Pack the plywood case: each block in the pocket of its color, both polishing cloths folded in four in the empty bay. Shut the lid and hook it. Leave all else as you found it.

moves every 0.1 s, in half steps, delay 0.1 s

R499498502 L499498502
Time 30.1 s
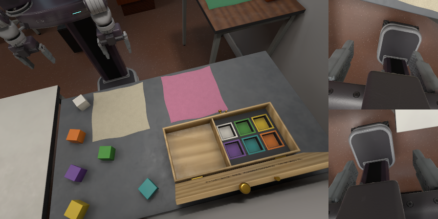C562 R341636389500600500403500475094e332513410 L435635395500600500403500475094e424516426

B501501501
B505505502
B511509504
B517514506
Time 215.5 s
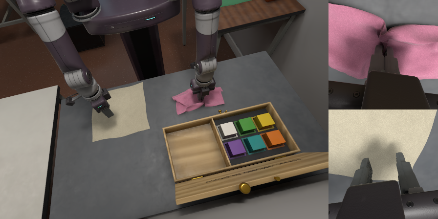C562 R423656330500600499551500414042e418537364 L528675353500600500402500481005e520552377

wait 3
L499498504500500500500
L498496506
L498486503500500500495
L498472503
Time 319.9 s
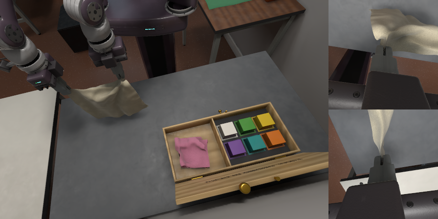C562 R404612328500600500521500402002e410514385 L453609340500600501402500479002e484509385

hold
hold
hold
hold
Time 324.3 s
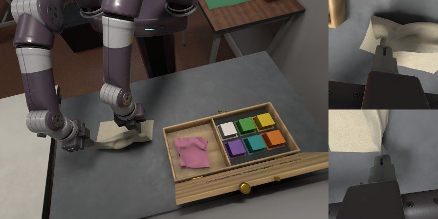C562 R411653293500600500518500402002e413560354 L461649306500600500402500482002e480545353

R500516524500522500500 L508520481500520500500
R497518539500518500500 L503520509497516501500
R496518548500512500500 L499522540497512501500
R495520550500508500500 L496522551500510500500
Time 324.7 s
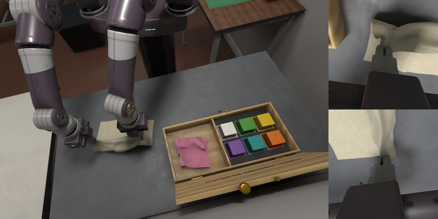C562 R411657299500600500504500400002e413556356 L462654305500600500400500496002e480547352

R495522545500504500500 L496526548
R497526539500502500500 L496530544500502500500
R498528535 L497530539500502500500
R496526534 L498528535
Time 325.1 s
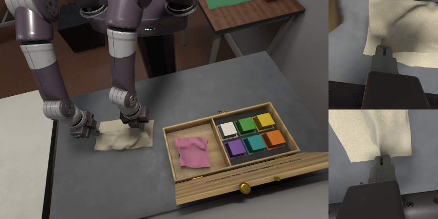C562 R411663308500600499501499400002e412554357 L461661315500600500400500499002e478548354

R497520529 L498524530
R499512519 L499512519
L502502508
hold
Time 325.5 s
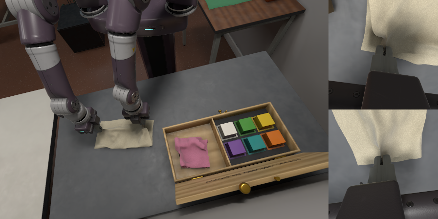C562 R410667313500600499501499400002e412555358 L461665320500600500400500500002e477549355

hold
hold
hold
R499506509 L499508509
R499516516 L499520516
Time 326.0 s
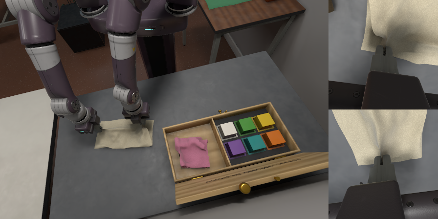C562 R410668314500600500501500400002e412555358 L461667321500600500400500500002e476549355

R497520518500502500500 L497526518
R497520515 L499524516
R497520515 L500524514
R498516513500500500520 L499522512500500500520
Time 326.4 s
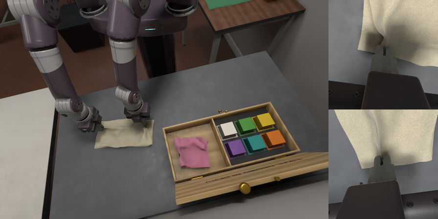C562 R409672317500600500500500400002e411558358 L460672324500600500400500500002e475553354

R501508513 L504512508
R501502513499500502527 L509500504499500502535
R501498513 L513498502
R501496513500500500508 L514498500500500500508
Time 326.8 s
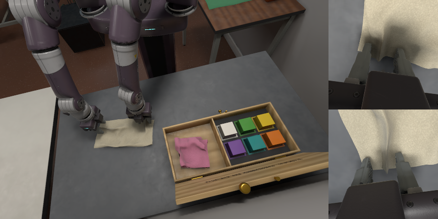C562 R409674319500600499500499400040e411557358 L462674324500600500400500500040e476554354

R502496511 L512496501
R502494508 L509492501
R501484506 L506484502
R499474504500500500496 L503476502500500500496
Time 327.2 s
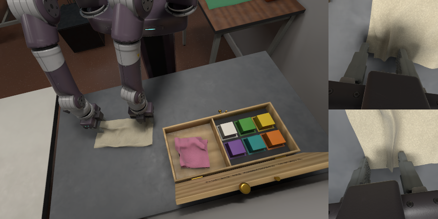C562 R409671321500600500500500400048e411555359 L464671324500600500400500500046e477553354

R501466503 L501466503
R502464501 L501464503
R502476501 L501476503
hold
